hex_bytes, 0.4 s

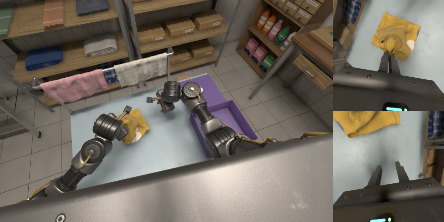R -31 709 437, -26 94 23, -41 -32 85, 38. L -214 652 294, -9 90 42, 64 38 -67, 5. Base. Head -12 60. Camera 788, 0 87 50, 100 0 0

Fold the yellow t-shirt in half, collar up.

800800800800800800A678EE91367C914852961FFF800800800800800
